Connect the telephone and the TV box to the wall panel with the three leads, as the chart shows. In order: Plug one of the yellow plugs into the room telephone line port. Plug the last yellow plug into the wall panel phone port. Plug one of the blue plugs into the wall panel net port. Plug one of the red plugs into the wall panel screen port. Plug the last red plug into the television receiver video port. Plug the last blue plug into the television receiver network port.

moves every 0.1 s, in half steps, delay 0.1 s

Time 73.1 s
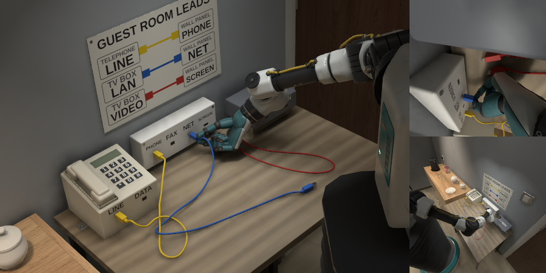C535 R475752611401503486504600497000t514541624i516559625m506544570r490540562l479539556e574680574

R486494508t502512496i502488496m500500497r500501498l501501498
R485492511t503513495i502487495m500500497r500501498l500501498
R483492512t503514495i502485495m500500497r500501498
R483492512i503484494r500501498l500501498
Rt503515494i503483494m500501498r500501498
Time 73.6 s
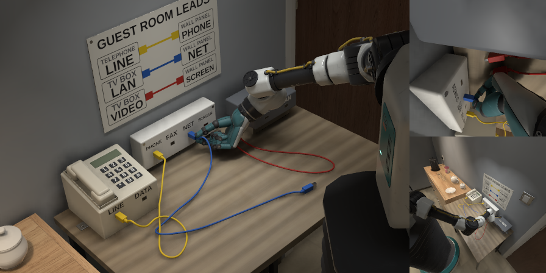C535 R474752613401503486504600496000t513542623i515560625m506544566r490542559l479541553e572681573

R488492508t504516493i503481493m500501498r500501498l500501498
hold
hold
R496496501t504515495i503482494m500500499r500501499
R503498495t504513495i503484494
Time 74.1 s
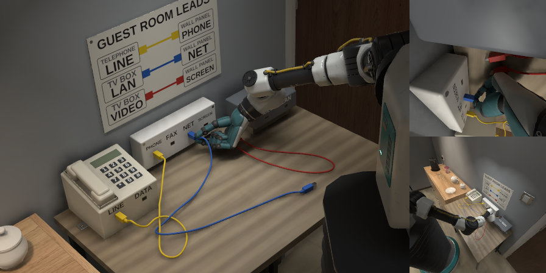C535 R474752613401503486504600496000t513543623i515560625m506545564r490543557l478542551e572681573

R502500493t503507497i502489496m500500502r500499501l501499501
R502500493t502495500i501498499m500499506r500498504l500499503
R506500492t501488500i499505500m500500507r500499506l500498504
R512500492t500487501i499506501m500500504r500499504
R526498490499500502500t500490501i499506501m500500502
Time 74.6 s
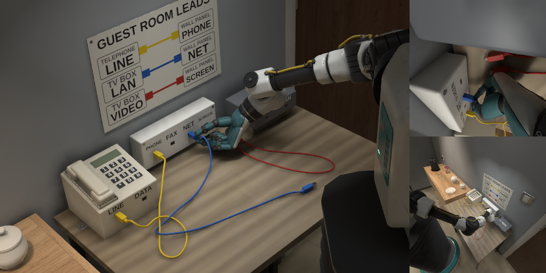C535 R475751612401503487504600497007t515532624i516562625m506544570r490541562l478540555e574679574

R540496488497498503500t500496500i499506500m500500502r500500502l500500502
R555488481494492502500m500500502r500500502
R561480475490484501500i499504500m500500502r500500502
R556470472488476502500m500500502r500500502l501500502
R545464470486472502500i500499500
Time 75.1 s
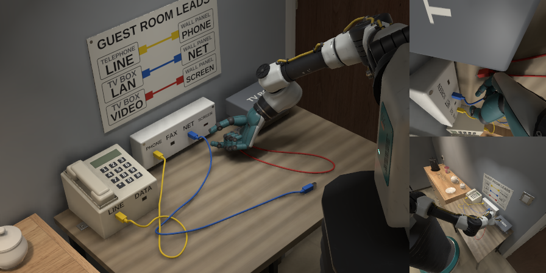C535 R487749608402502478504600492013t515528624i515568625m507544573r490541565l478540558e578667579

R535462471486472502500i500498500m500499501r500499501
R532466474486474502500r500499501l500499501
R527472477490480503500
R521478481492484502500i500499500
hold
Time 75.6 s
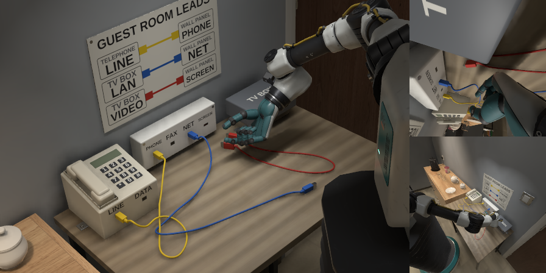C535 R494742602408497461504598483012t515528624i515566625m507543574r490540566l479539559e577661581

R505490494
R501494498500498500500
hold
R501496496
hold
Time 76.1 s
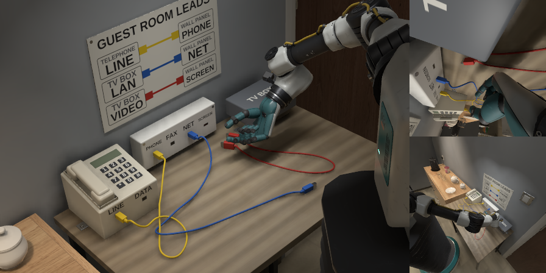C535 R495742601409497459505598482012t515528624i515566625m507543574r490540566l479539559e577661581

B501500497
B503498486
B506496471
B509494456
B511493443
B513492434
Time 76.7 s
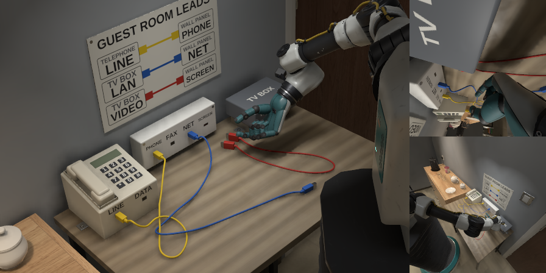C535 R506742609406497467503598482012t515528624i515566625m507543574r490540566l479539559e588661582

B514491427
B515490424
B515490425
B514490430
B512492438
